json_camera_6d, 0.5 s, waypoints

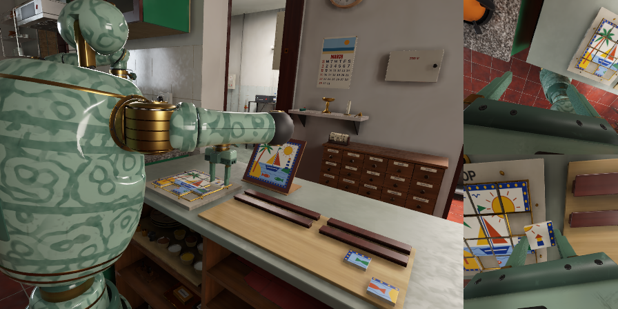R -46 97 978, -6 97 25, 87 17 -47, 51. L -460 -190 1077, -6 96 26, 84 18 -50, 110. Base. Camera 413, 6 -97 -26
{"right": {"position": [-0.046, 0.097, 0.978], "rotation": [0.496, -0.186, 0.848, 0.867, 0.170, -0.469], "gripper": 0.051}, "left": {"position": [-0.460, -0.190, 1.077], "rotation": [0.532, -0.189, 0.825, 0.845, 0.183, -0.503], "gripper": 0.110}, "base": [0.000, 0.000, 0.000]}

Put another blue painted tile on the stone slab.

{"right": {"position": [-0.073, 0.092, 1.018], "rotation": [0.632, -0.163, 0.757, 0.773, 0.206, -0.601], "gripper": 0.045}, "left": {"position": [-0.460, -0.190, 1.077], "rotation": [0.532, -0.189, 0.825, 0.845, 0.182, -0.503], "gripper": 0.110}, "base": [0.000, 0.000, 0.000]}
